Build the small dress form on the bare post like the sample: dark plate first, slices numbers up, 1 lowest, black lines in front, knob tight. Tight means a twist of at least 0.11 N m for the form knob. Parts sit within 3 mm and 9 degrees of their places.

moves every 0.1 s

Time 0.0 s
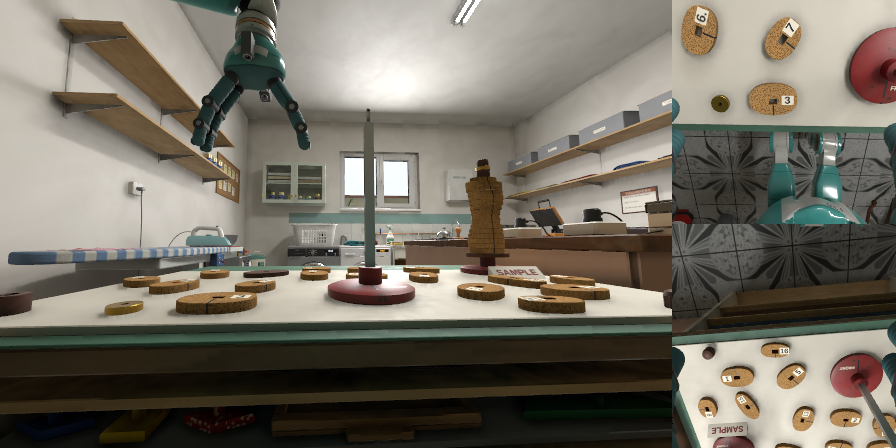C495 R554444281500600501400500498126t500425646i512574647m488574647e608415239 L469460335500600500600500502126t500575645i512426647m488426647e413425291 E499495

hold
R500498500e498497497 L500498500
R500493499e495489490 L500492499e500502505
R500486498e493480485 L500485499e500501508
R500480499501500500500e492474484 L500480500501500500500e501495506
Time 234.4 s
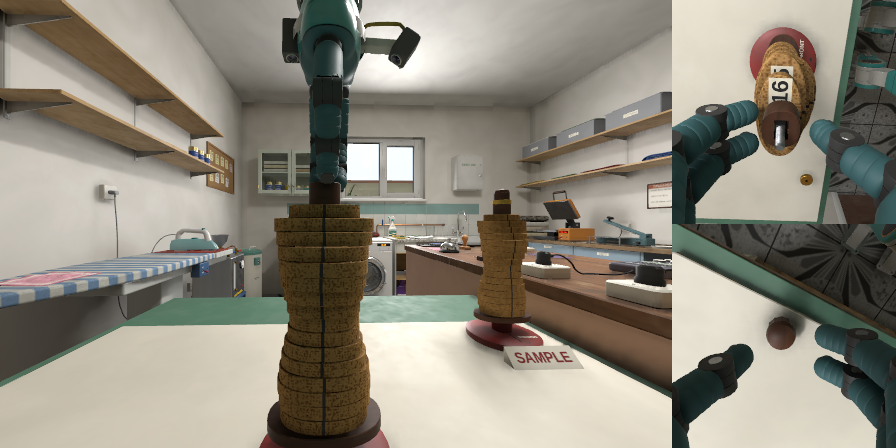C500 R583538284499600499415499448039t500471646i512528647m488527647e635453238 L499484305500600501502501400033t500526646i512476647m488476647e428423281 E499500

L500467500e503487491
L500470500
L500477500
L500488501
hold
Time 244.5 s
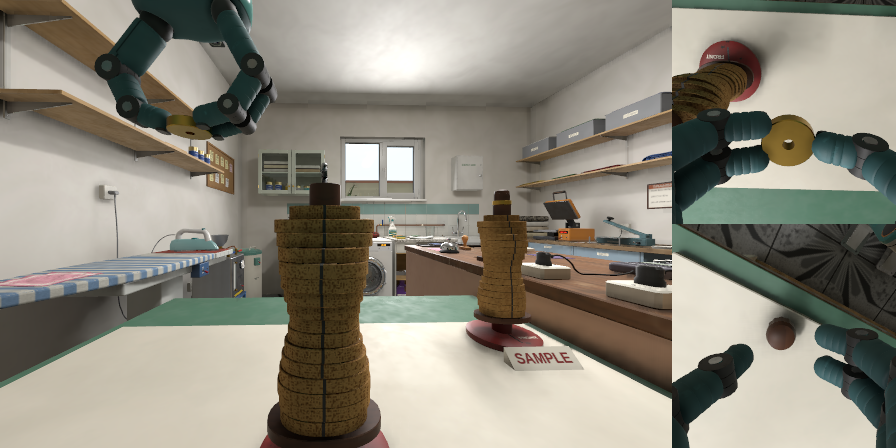C500 R583539284499600499415499448039t500471646i512528647m488527647e635453238 L471480298501600500400501498024t500525630i512485631m488484631e401428272 E499500

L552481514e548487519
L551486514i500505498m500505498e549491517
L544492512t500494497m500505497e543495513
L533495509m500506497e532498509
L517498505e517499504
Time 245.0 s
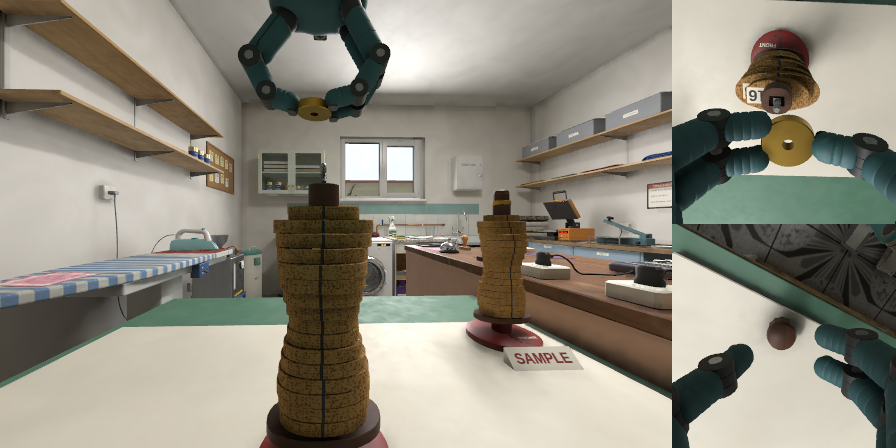C500 R583539284499600499415499448039t500471646i512528647m488527647e635454238 L497473305501600500400501498023t500525629i512485631m488484631e426424281 E499500

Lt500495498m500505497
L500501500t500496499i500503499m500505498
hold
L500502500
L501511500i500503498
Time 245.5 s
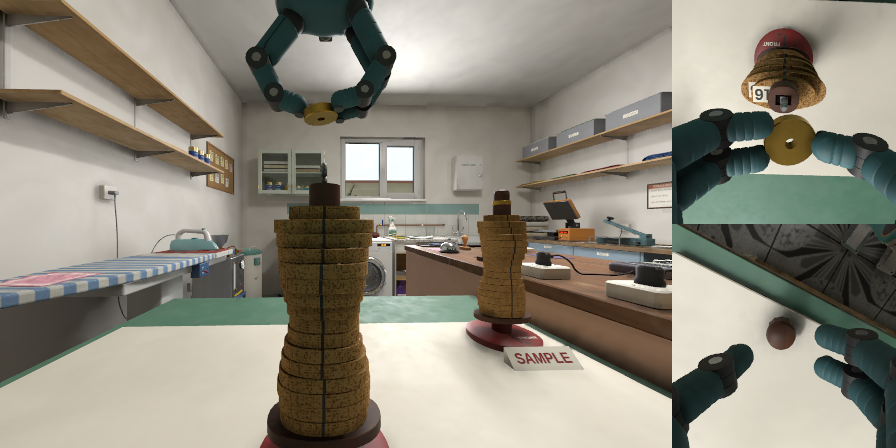C500 R583539284499600499415499448039t500471646i512528647m488527647e635453238 L498473305501600500400501498023t500525630i512486631m488484631e427424281 E499500

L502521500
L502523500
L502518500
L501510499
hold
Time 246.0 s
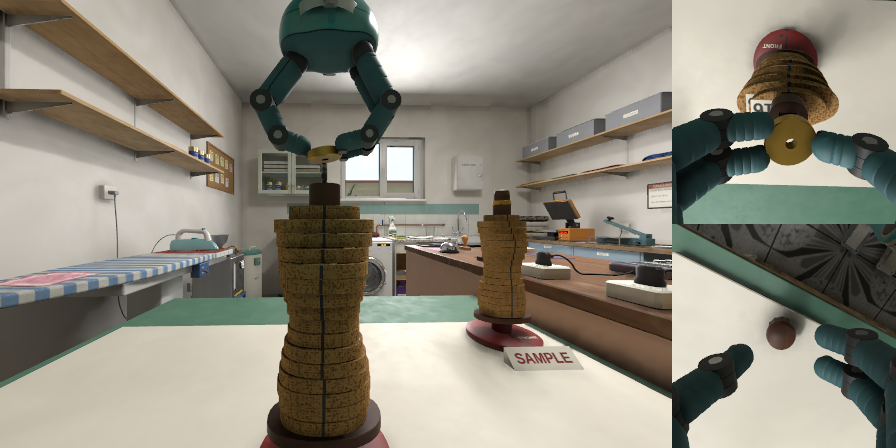C500 R583539284499600499415499448039t500471646i512528647m488527647e635453238 L499482305501600500400501498023t500525630i512486631m488484631e427428284 E499500

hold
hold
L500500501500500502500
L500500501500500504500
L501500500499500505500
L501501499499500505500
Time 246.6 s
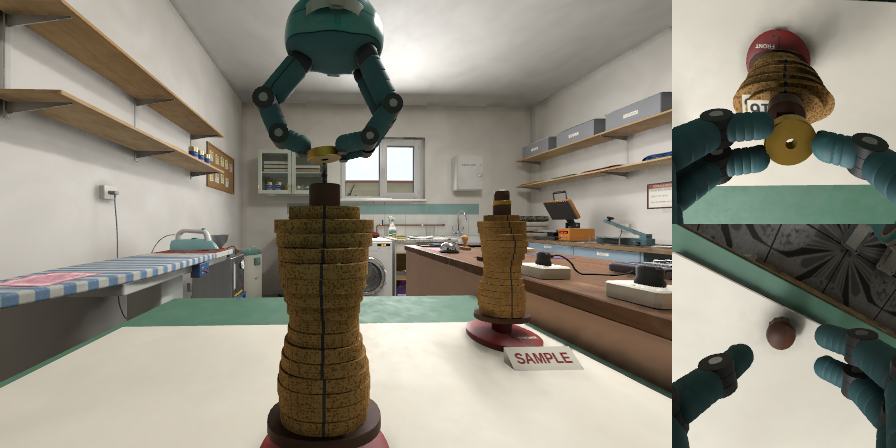C500 R583539284499600499415499448039t500471646i512528647m488527647e635453238 L499483305495600499400495498023t500525630i512486631m488484631e429427284 E499500

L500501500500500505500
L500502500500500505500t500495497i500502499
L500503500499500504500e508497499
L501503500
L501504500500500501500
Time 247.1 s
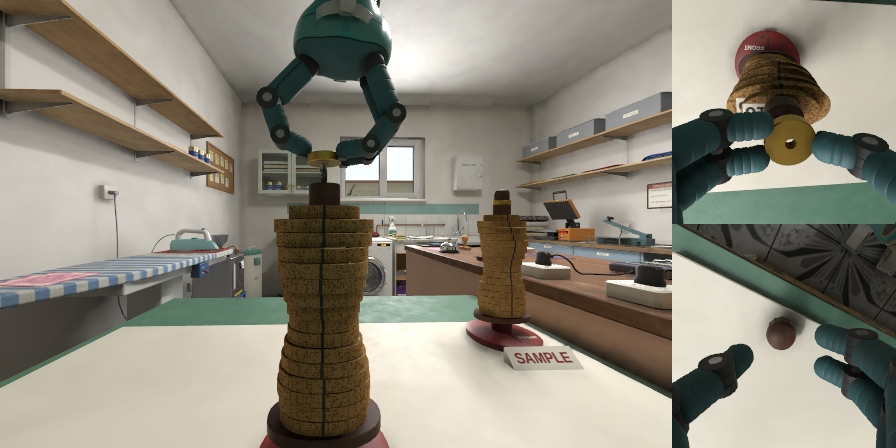C500 R583539284499600499415499448039t500471646i512528647m488527647e635453238 L499484305489599498401489498023t500525629i512486631m488484631e434426284 E499500

L500505500500500502500
Lm500505497
hold
Lt500494497
hold
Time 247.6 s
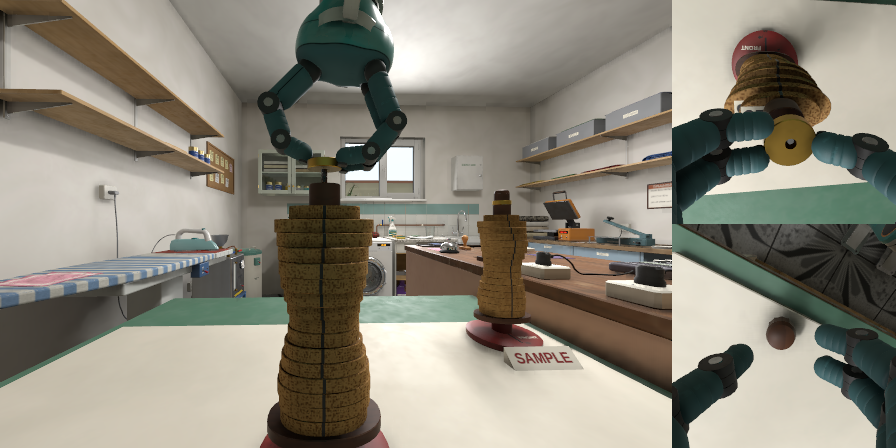C500 R583539284499600499415499448039t500471646i512528647m488527647e635453238 L499485305487599498401487498023t500525629i512486631m488484631e435427284 E499500

L500501500
L500507500
L500513500i500503499
L500510500m500506497
hold
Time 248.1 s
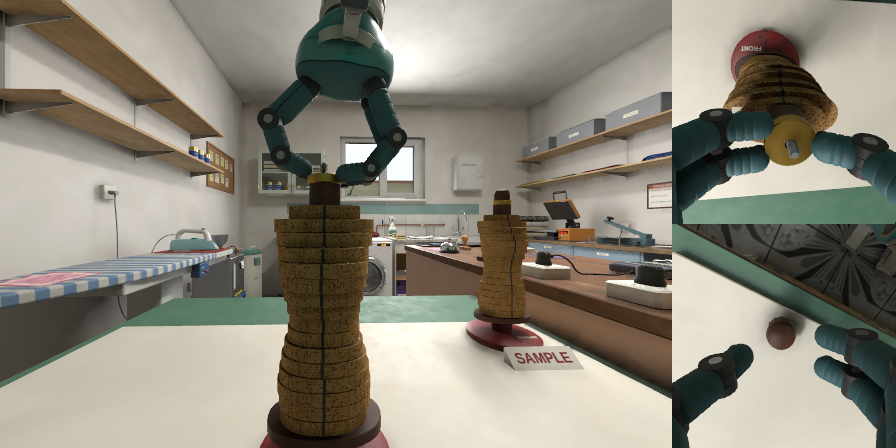C500 R583539284499600499415499448039t500471646i512528647m488527647e635453238 L499489305487599498401487498023t500525629i512486631m488484631e434428285 E499500

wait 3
L500502500
L500503500
hold
hold
R501509502 Lt500495498i500502499m500504498
R502517504 Lt500498500i500501500m500502500
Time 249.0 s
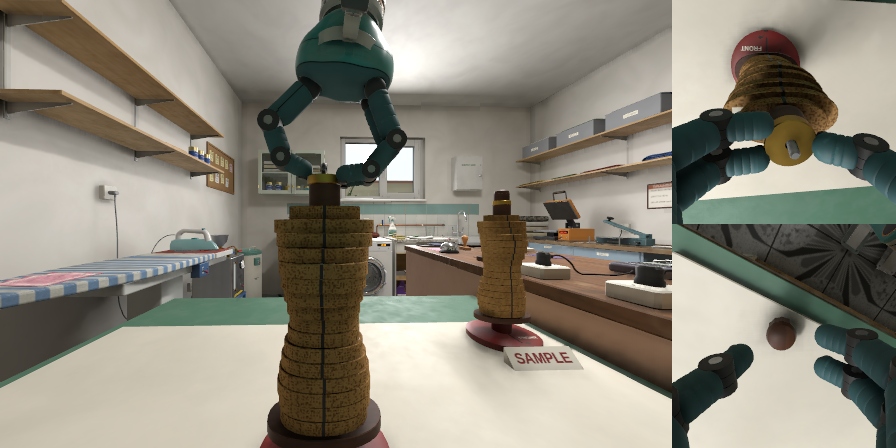C500 R583539284499600499415499448039t500471646i512528647m488527647e635454238 L499489305487599499401487498023t500525629i512486631m488484631e434428285 E499500

R502520503 Lt500501500i500499500m500499500
R501518502 Lt500502500i500498500m500498500
R500514500 Lt500504500i500496500m500496500
R500509500t500505500i500495500m500495500 L500499500t500505500i500494500m500495500
R500505500t500512500i500487500m500487500 L500488500t500506501i500485501m500491500
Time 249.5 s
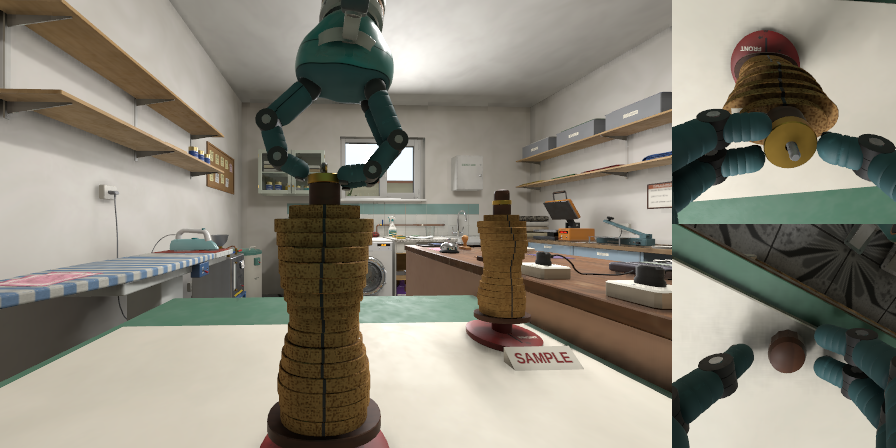C500 R583548285499600499415499448039t500471646i512528647m488527647e634456243 L498489305487599498401487498028t500528629i512485630m488482631e434428286 E499500

Rt500512500i500487500m500487500 L498474500t500501501i500488501
Rt500502499i500498499m500498499 L487464500500500499500t500498500i500493500e488486489
Rt500505498i500496498m500496498 L474460500500500498500i500499500e476484485
Rt500509497i500494498m500494498 L459465499500500497500t500498500e462490484
Ri500493498m500493498 L448476498501500497500e452497483
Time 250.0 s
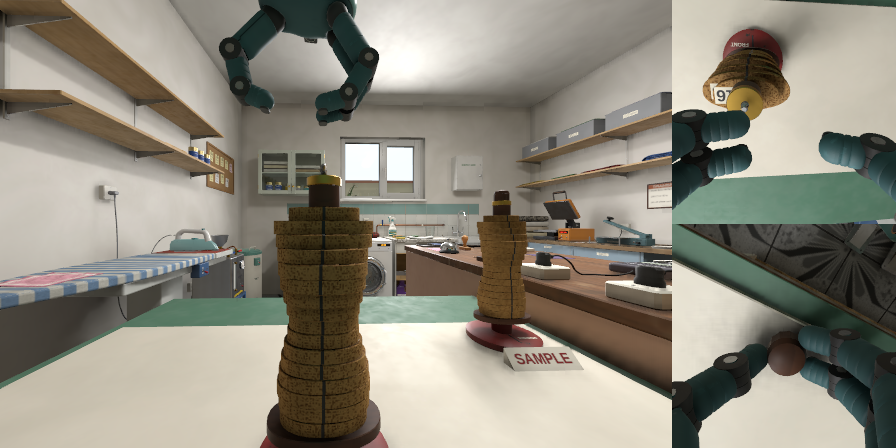C500 R583549285499600499415499448019t500482645i512517646m488517646e634456243 L491473305490599499401490498039t500529629i512473631m488474631e424422279 E499500

Rm500493498 L443490498500500497500e446504481
L443501498500500497500e448510481
R500500500 L444515498500500497500e448517480
L447525499500500497500e451520478
L452534498500500497500
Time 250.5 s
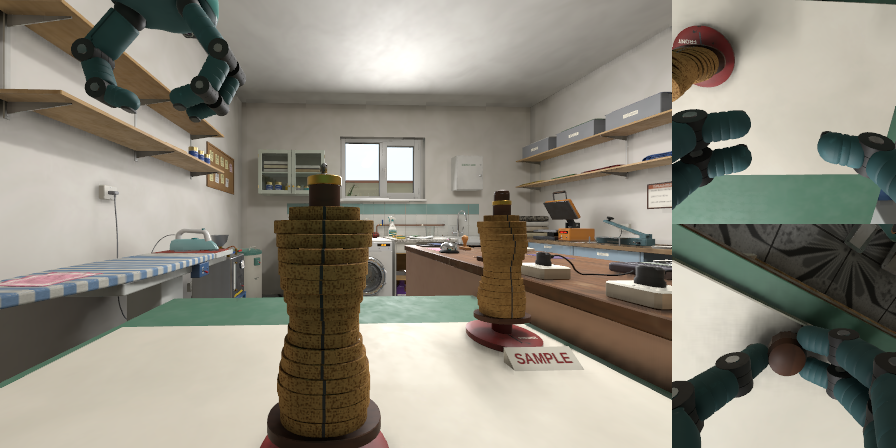C500 R583549285499600499415499448017t500483645i512516646m488517646e634456243 L457475304497600500400497498038t500528629i512473631m488473631e395429268 E499500

L458539498500500498500
L466535499500500499500
L476527499500500499500
L488515499
L496505500
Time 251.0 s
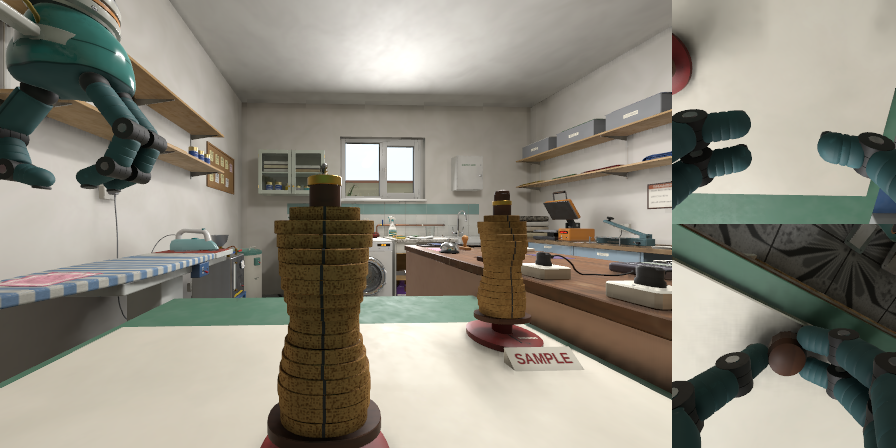C500 R583549285499600499415499448017t500483645i512516646m488517646e634456243 L441491303500600500400500498038t500528629i512473631m488473631e381439260 E499500

hold
hold
R500493500
R498484501500499500500
R491475503500494500500
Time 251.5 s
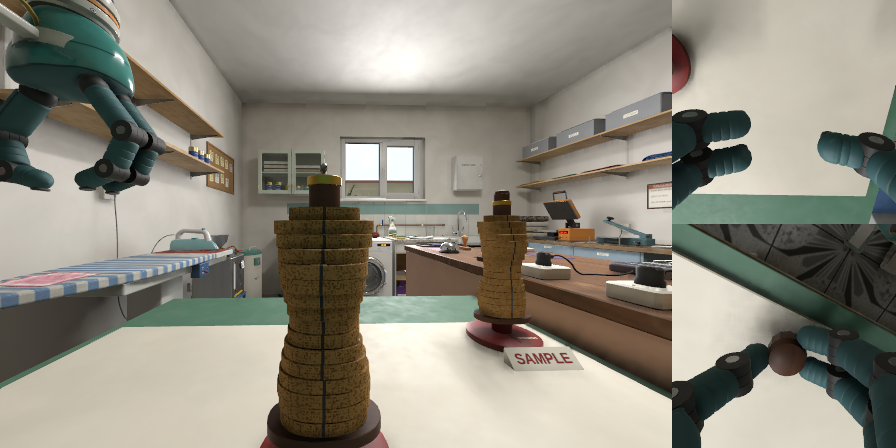C500 R583546285499600499415499448017t500483645i512516646m488517646e634455241 L441491303500600500400500498038t500528629i512473631m488473631e381439260 E499500

R481467504500488500500
R469463507500480500500e490490520
R460463510500475500500e484486532 L500500500
R457463511500473500500e479486537
R457464510500472500500
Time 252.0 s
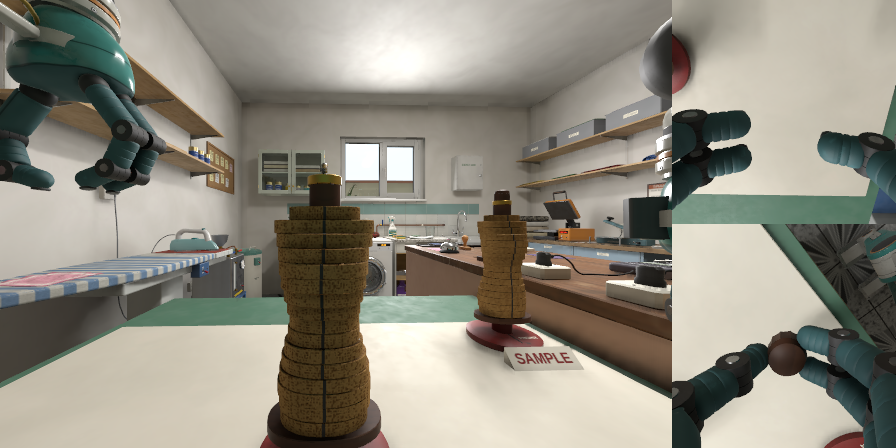C500 R563524290499600500445499417017t500483645i512516646m488517646e628449253 L441491303500600500400500498038t500528629i512473631m488473631e381439260 E499500

R457463510500472500500
R457463510500473500500
R456463511499473500500
R456463511499472500500
R456463510500473500500e463483527
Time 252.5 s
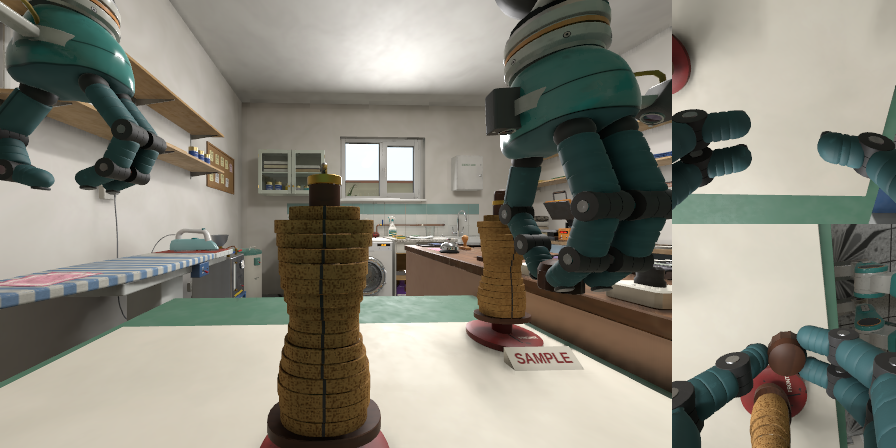C500 R541505294500600499490499401017t500483645i512516646m488517646e612441272 L441491303500600500400500498038t500528629i512473631m488473631e381439260 E499500

R457463510500473500500e462482523
R456463510500473500500e459483521
R456464511500473500500e458486519
R456464511500473500500e457487516
R456463510500472500500e454488514
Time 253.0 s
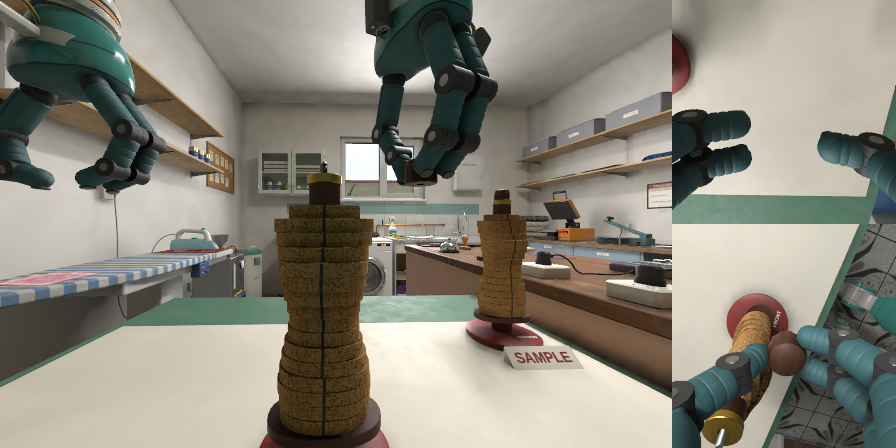C500 R515483300501600499545499411017t500483645i512516646m488517646e588432283 L441491303499600500400499498038t500528629i512473631m488473631e381439260 E499500

R456462510500472500500e453489511
R457464510499473500500e453491508
R464471508499478500500e459492504
R473477506500483501500
R486488503501491501500
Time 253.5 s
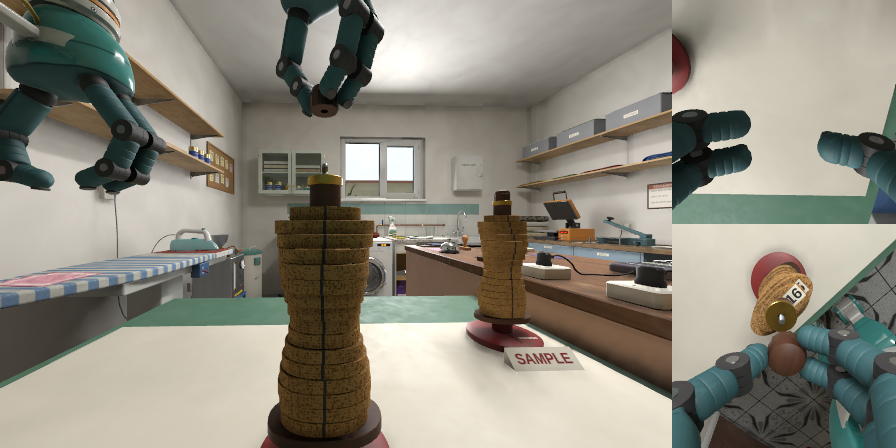C500 R496467305501600499578498437017t500483645i512516646m488517646e565428287 L441491303500600500400500498038t500528629i512473631m488473631e381439260 E499500

R496497501
R500500501500500500500
R500500500500500500500
R500502500
R502512501501500500500
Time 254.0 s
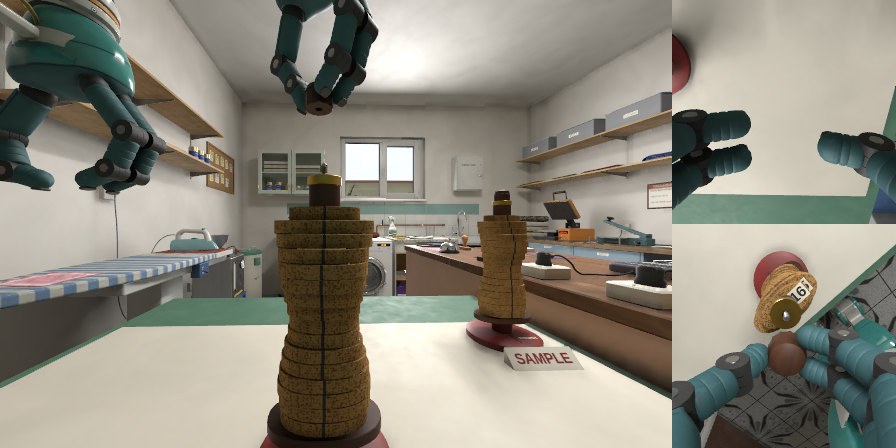C500 R495467305501600499578499437017t500483645i512516646m488517646e564428287 L441491303500600500400500498038t500528629i512473631m488473631e381439260 E499500

R504523502
R504525502501500500500
R502520501e505506503
R500512500
hold
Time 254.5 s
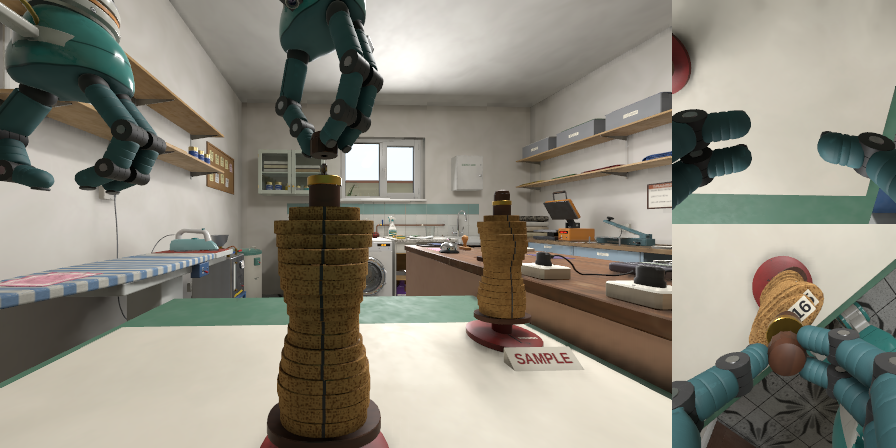C500 R496477305501600501578499437017t500483645i512516646m488517646e567432289 L441491303500600500400500498038t500528629i512473631m488473631e381439260 E499500

hold
hold
R500503500
R500506500
R500506500
R500505500
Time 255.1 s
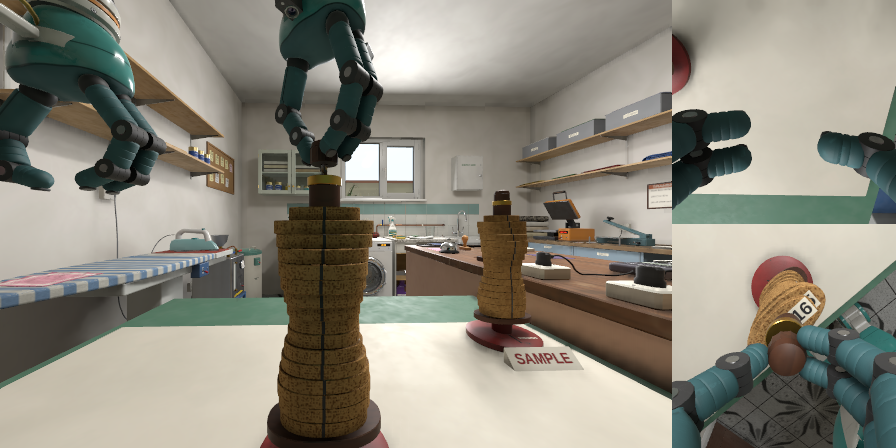C500 R496479305501600501578499437017t500483645i512516646m488517646e567433290 L441491303500600500400500498038t500528629i512473631m488473631e381439260 E499500

R500504500
hold
hold
hold
R500501500
R500503500
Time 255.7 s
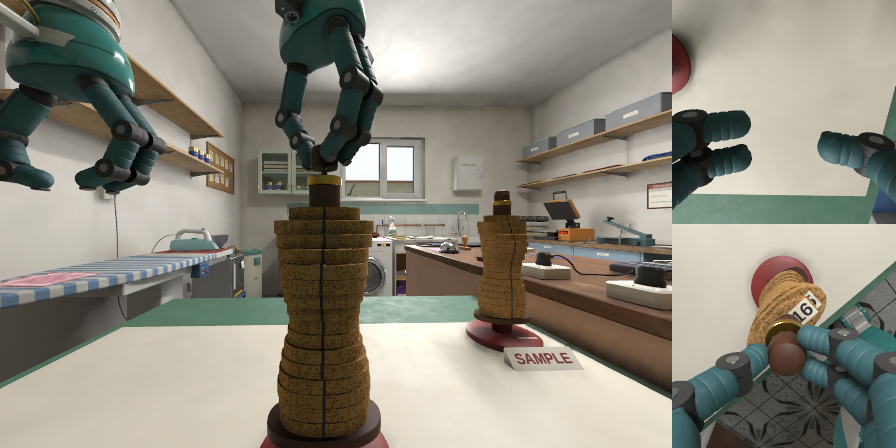C500 R496480305501600501578499437017t500483645i512516646m488517646e568433290 L441491303500600500400500498038t500528629i512473631m488473631e381439260 E499500

hold
hold
R500502500
R500503500
hold
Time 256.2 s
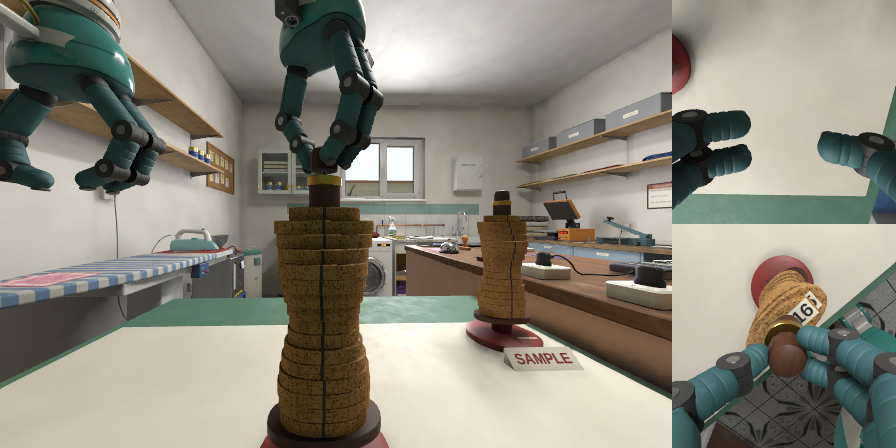C500 R496481305501600501578500437016t500483645i512516646m488516646e568434290 L441491303500600500400500498038t500528629i512473631m488473631e381439260 E499500

hold
R500502501501523499500e500493496
R501502501501546499500
R501501501501554500500e500488493 L500500500
R501501501501555500500
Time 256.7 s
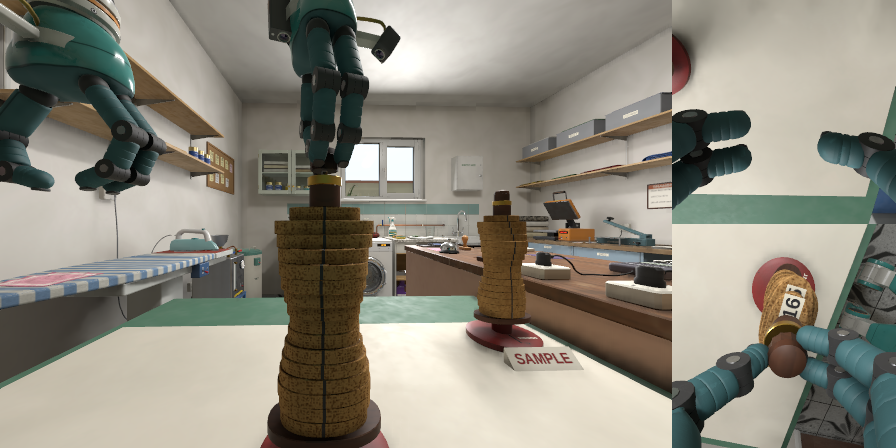C500 R497481305502600500535499406016t500483645i512516646m488516646e567430288 L441491303500600500400500498038t500528629i512473631m488473631e381439260 E499500

R500502500501555500500e500489493
R500502500501555500500
R500501500501555500500e499487491
R500501500501555500500
R500502501501555500500e499486490
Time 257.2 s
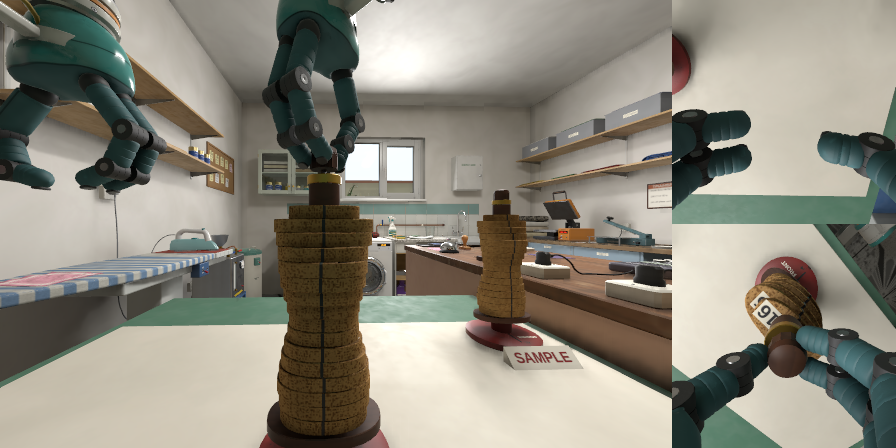C500 R497481305501600498429499429016t500483645i512516646m488516646e567423284 L441491303500600500400500498038t500528629i512473631m488473631e381439260 E499500

R500502501501554500500
R500501501501554500500e497486489
R500501501501555500500
R500501501502555500500t500508497i500496500e500494495
R500501501502555500500e503500500
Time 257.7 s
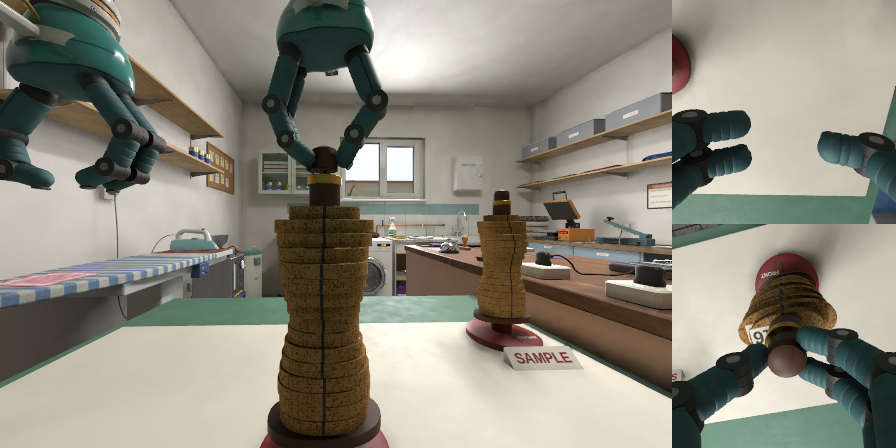C500 R497481305499600499401499514016t500483645i512516646m488516646e566417279 L441491303500600500400500498038t500528629i512473631m488473631e381439260 E499500

R500502502501555500500
R500502502501555500500e500499499
R499501502501555500500
R500502502501555500500e500500500
R500502501501554500500e501503503
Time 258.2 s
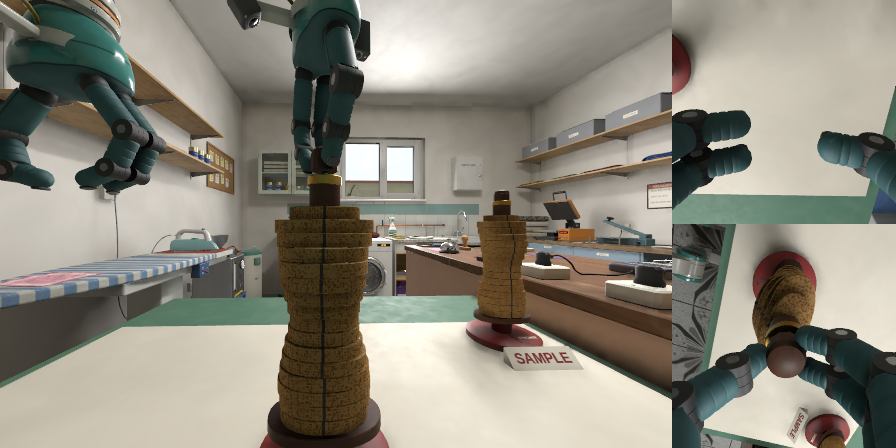C500 R496481305498600500471499596016t500482645i512515646m488515646e567416278 L441491303500600500400500498038t500528629i512473631m488473631e381439260 E499500

R500502501501554500500e500501501
R501502502501555499500e499499499
R501502502501555499500e498500500
R501502502502555499500e499500500
R501502502502555500500e500501501
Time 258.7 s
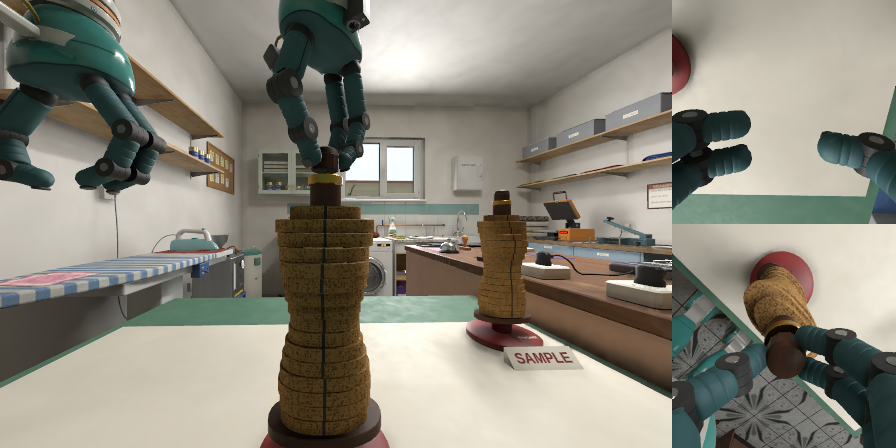C500 R496481305499600502568499574016t500482645i512515646m488515646e566416278 L441491303500600500400500498038t500528629i512473631m488473631e381439260 E499500

R501502502501555500500
R501502502501551500500t500506498i500497499m500497499
R501501502501532499500t500502500i500499500m500499500
Rt500499500i500501500m500501500
Rt500498500i500502500m500502500
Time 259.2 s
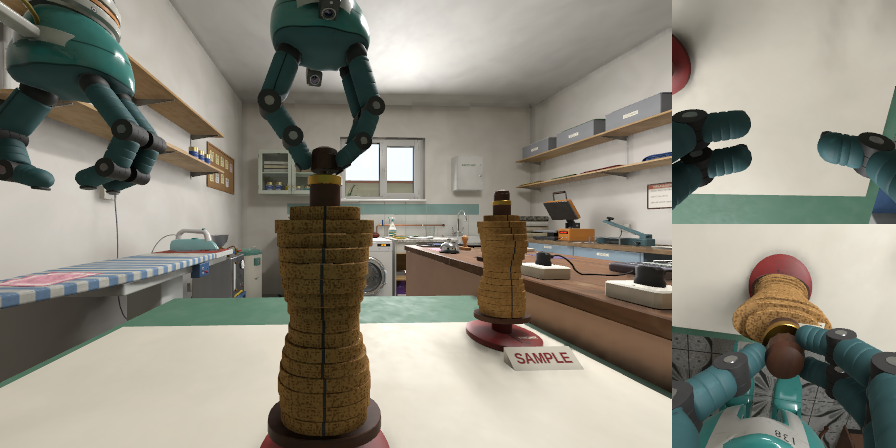C500 R496481305500600502597499523019t500480646i512516647m488516646e565414276 L441491303500600500400500498038t500528629i512473631m488473631e381439260 E499500

Rt500497500i500504500m500503500
Rt500497499i500505500m500504500
Rt500497499i500506500m500505500
Rt500497499
R500500500499496500500t500499500
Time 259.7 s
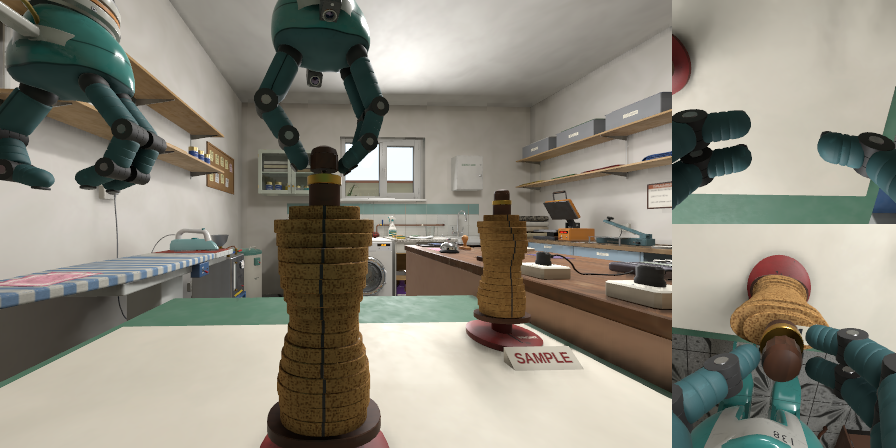C500 R496481305501600502597499524030t500475645i512522647m488522646e564414276 L441491303500600500400500498038t500528629i512473631m488473631e381439260 E499500

R500499499498477500500e502504504
R499497499497455500500
R499497499498445500500
R500500500498444500500e505514511
R501500500499444500500
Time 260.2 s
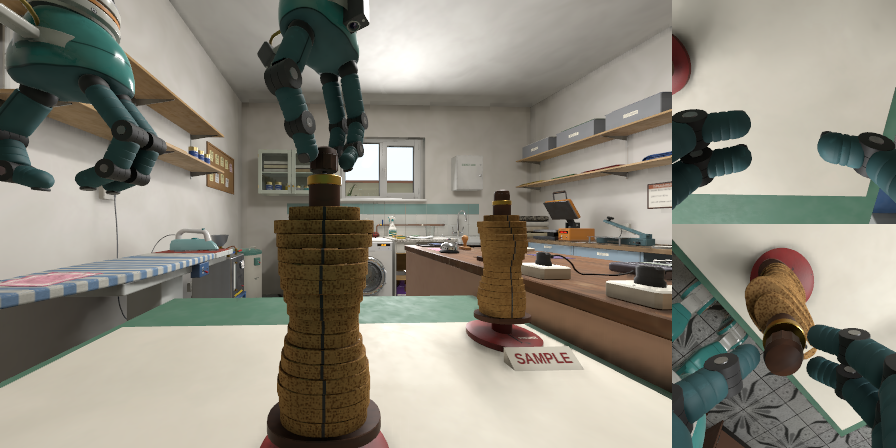C500 R496481305500600500553500585030t500476645i512523647m488522646e566420281 L441491303500600500400500498038t500528629i512473631m488473631e381439260 E499500

R500500500499444500500
R500500500499444500500e503514510
R500500500498443500500
R500500500499443500500e502512508
R500501500499444500500
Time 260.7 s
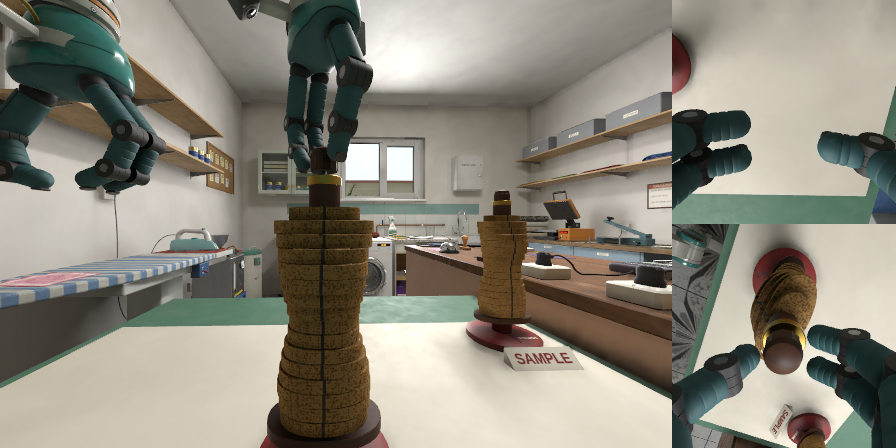C500 R497481305500600500442500582030t500476645i512523647m488522646e568428286 L441491303500600500400500498038t500528629i512473631m488473631e381439260 E499500

R501500500499444500500
R501501501499444500500e499513508
R500500501499444500500
R499500500499443499500
R499500501499443499500e497511506
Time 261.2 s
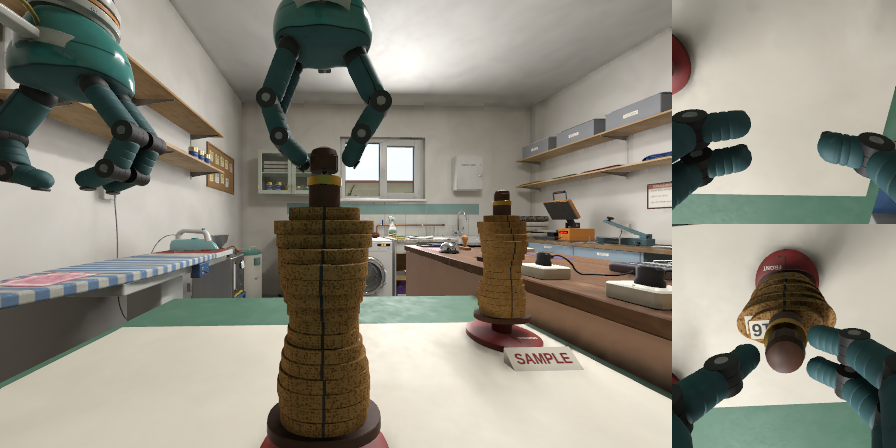C500 R497481305500600500401500489030t500476645i512523647m488522646e569435291 L441491303500600500400500498038t500528629i512473631m488473631e381439260 E499500

R499500501499444500500
R500500500499444500500
R500500500499444500500e498510505
R499500501499444500500
R499500500499443499500e498501501
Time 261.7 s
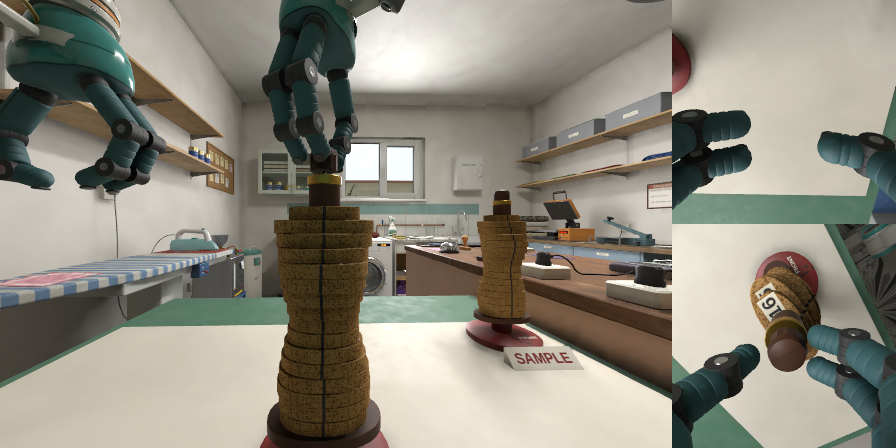C500 R497481306500600500461500408030t500476645i512523647m488522646e568441294 L441491303500600500400500498038t500528629i512473631m488473631e381439260 E499500

R499501500499443499500e499499500
R499500500499444500500e500497499
R500501500499444500500e500500500
R500499500499443500500e500497499
R500500499499443500500e500499500
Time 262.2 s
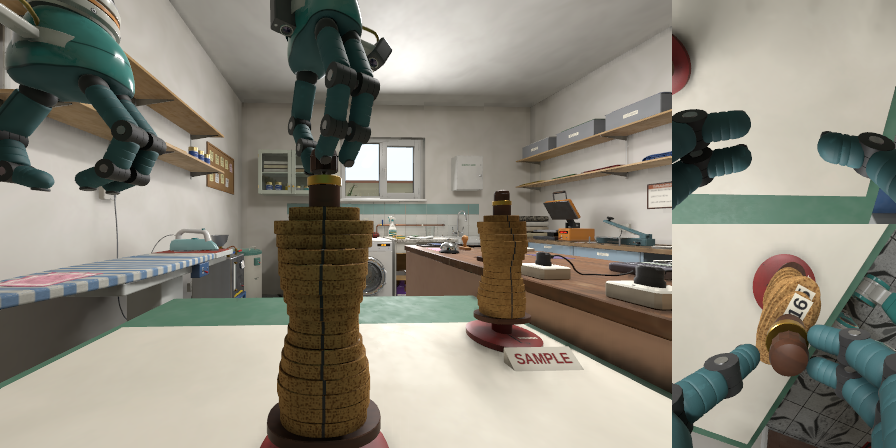C500 R497481306500600500562500422030t500476645i512523647m488522646e567440293 L441491303500600500400500498038t500528629i512473631m488473631e381439260 E499500

R499499499499447500500
R499501500499467500500
hold
hold
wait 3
Rt500507500i500492500m500493500
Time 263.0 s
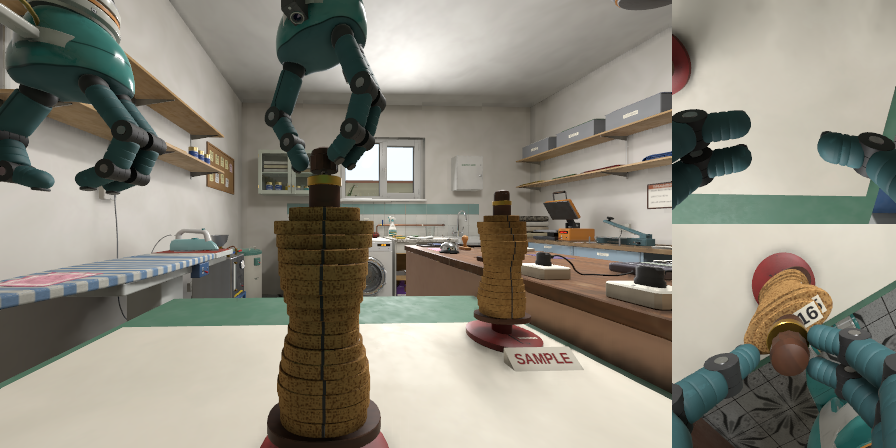C500 R496481305500600500588500452030t500476645i512523647m488522646e567442294 L441491303500600500400500498038t500528629i512473631m488473631e381439260 E499500

Rt500501500i500499500m500500501
Rt500504499i500496499m500497499
Rt500505498i500496498m500495498
Rt500508498i500493498m500493498
hold
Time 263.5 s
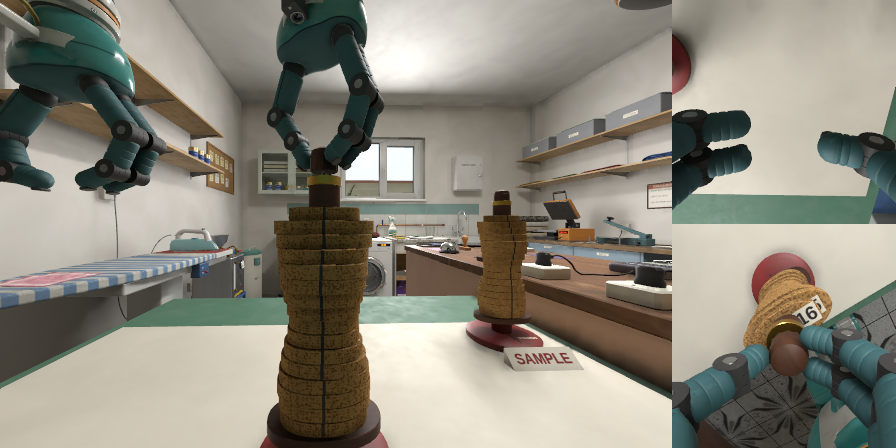C500 R496481305500600500588500452019t500482644i512518646m488519646e567442294 L441491303500600500400500498038t500528629i512473631m488473631e381439260 E499500

R500499500m500494499
Rt500505499i500495499
R500500500501512500500e501494498
R500500501501535500500t500506498i500494499m500493498
R500500501501550500500t500504499i500495499m500494499e501489495
R500500500501555500500t500503499i500496499m500495499
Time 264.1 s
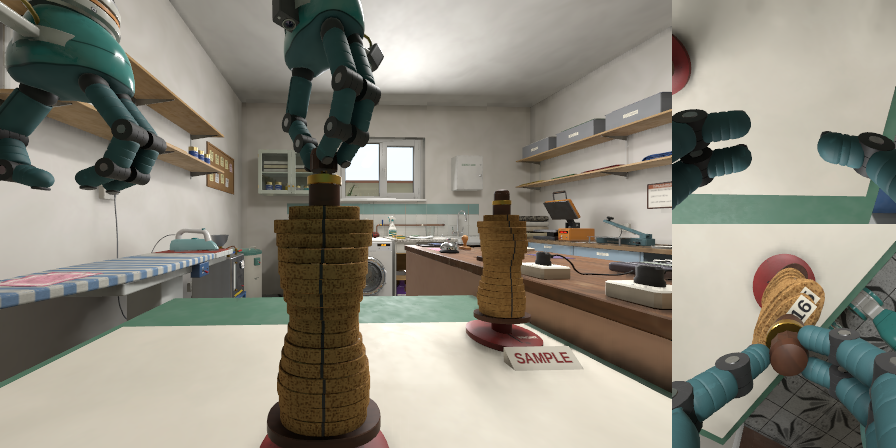C500 R496481306500600500558500419018t500483644i512517646m488518646e568439293 L441491303500600500400500498038t500528629i512473631m488473631e381439260 E499500

R500500500501556500500t500504499e501488494
R501501501501556500500t500505498i500495498m500494498
R500500500501556500500t500506498i500494498e501487493
R500500500501556500500
R500500500501556500500e501486492
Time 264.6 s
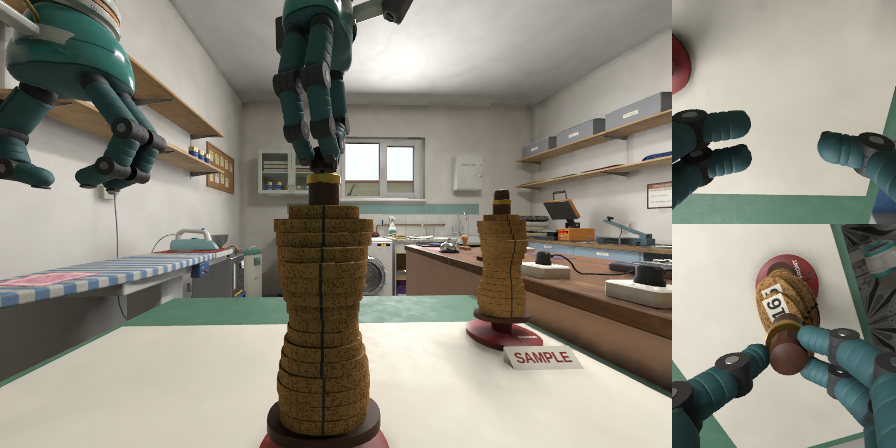C500 R497480306501600500468500405017t500483644i512517646m488517646e568432289 L441490303500600500400500498038t500528629i512473631m488473631e381439260 E499500

R500500500501556501500
R500500500501556501500e501487492
R500500500501556500500
R500500501501556500500e497486491
R500501501501556500500
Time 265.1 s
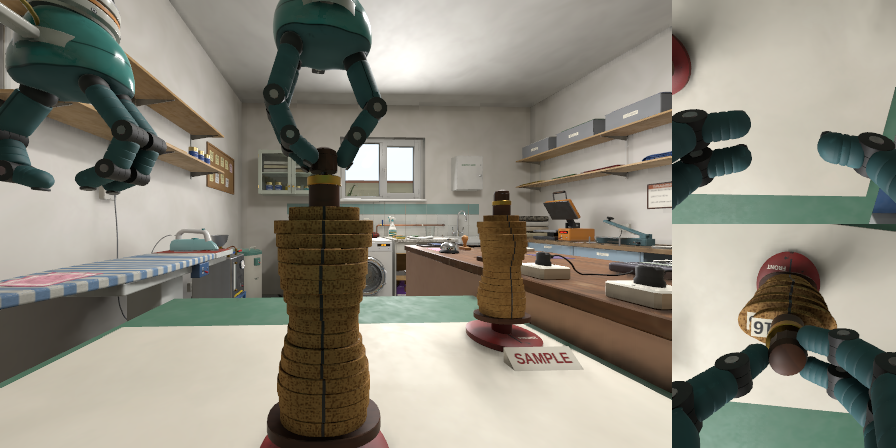C500 R497481305500600500400500492017t500483645i512516646m488517646e568425285 L441491303500600500400500498038t500528629i512473631m488473631e381439260 E499500

R500500501501556500500e497486490
R500500501501556500500
R500501501502556500500e495485489
R500501501502556500500
R500500501501556500500e494485488
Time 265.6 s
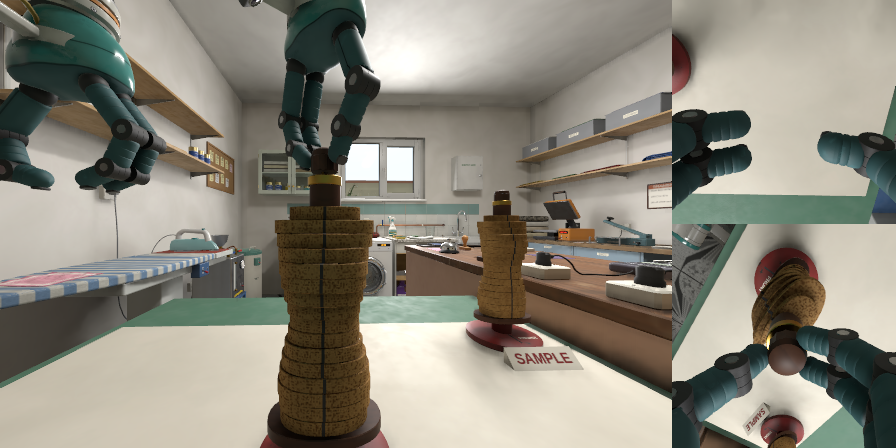C500 R497481305500600500435500576017t500482645i512516646m488517646e566417279 L441491303500600500400500498038t500528629i512473631m488473631e381439260 E499500

R500500501501557500500t500507497i500496499e496492493
R500501502501557500500e499500500
R501501502501556500500e499500500
R501500502501556499500e500499499
R500500501501556499500e499502502
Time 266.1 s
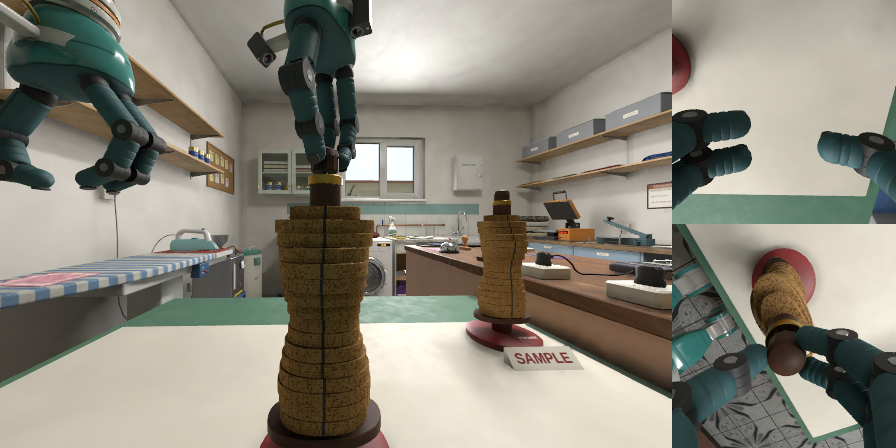C500 R496481305500600500545500589017t500482644i512516646m488516646e565415277 L441491303500600500400500498038t500528629i512473631m488473631e381439260 E499500

R501501502501555499500e500501501
R501501502502556500500e500500500
R501500501502544500500t500504499i500499500m500498499
R501500501500521499500t500499500i500501500m500500501
Rt500498500i500502500m500502500
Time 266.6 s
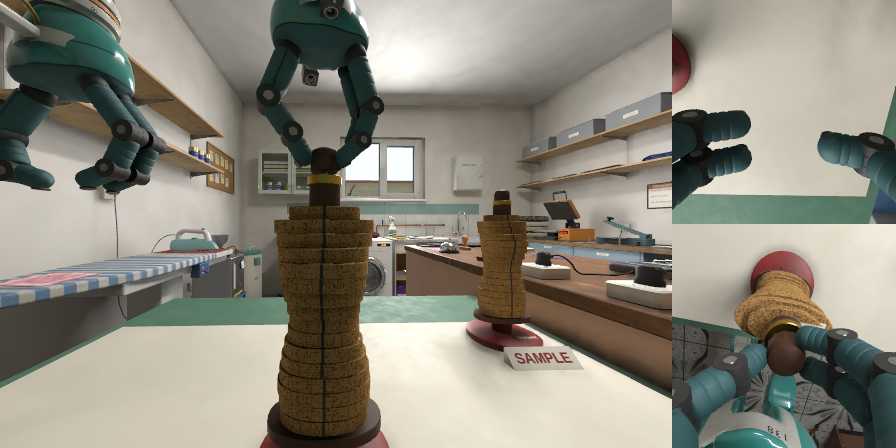C500 R496481305500600500596500529018t500481645i512516646m488517647e564415277 L441491303500600500400500498038t500528629i512473631m488473631e381439260 E499500

R501501501500500500500t500498500i500503500m500503500
Rt500497500i500504500m500503499
R501500500t500498500
hold
Ri500502500m500503500
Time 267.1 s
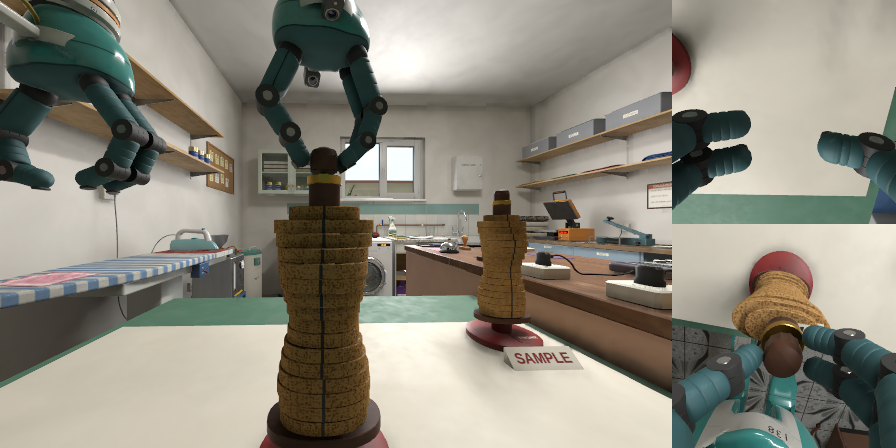C500 R496481305500600500596500528026t500477645i512520646m488520646e565415277 L441491303500600500400500498038t500528629i512473631m488473631e381439260 E499500

R500500500500487500500i500502500
R500500499499465500500t500499501i500502501
R500500499499449500500
R500500500499444500500i500501500e503512510
R500500500499444500500
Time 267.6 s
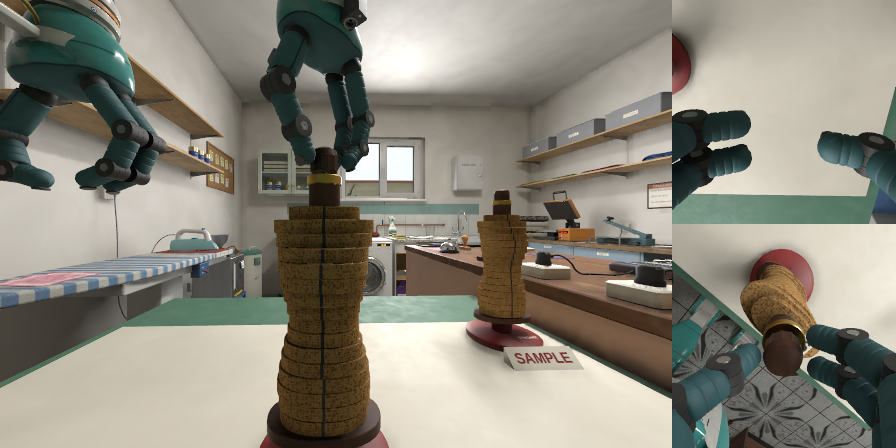C500 R496481305500600500566500575029t500476646i512522647m488523646e567420281 L441491303500600500400500498038t500528629i512473631m488473631e381439260 E499500

R500500499499444500500
R501501500499444500500e503514510
R500500500499444500500
R500500500499443500500
R500501500499443499500e501513508
